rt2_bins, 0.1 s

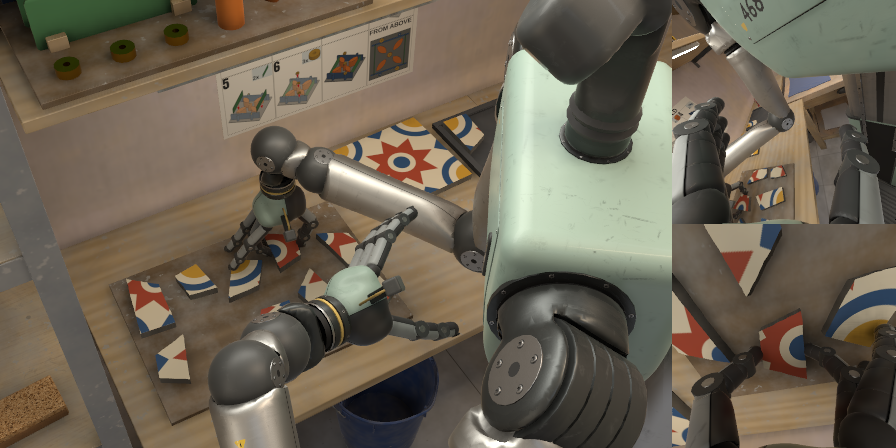R 455 -335 29, -1 0 -100, 88 47 -1, 45, tips 0 -33 144, 23 98 133, 0 29 146, -23 94 137. L 203 -26 371, -63 -74 -25, -53 64 -56, 126, tips 0 76 145, 23 -74 147, 0 -74 147, -23 -74 147. Camera 207 641 1190, 10 -66 -74, -99 -16 0

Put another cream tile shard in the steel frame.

0 128 128 133 128 128 128 195 128 128 128 128 126 129 128 128 128 128 128 128 128 128 128 128 128 128 0 128 128 128 128 128 128 128 128 128 128 128 128
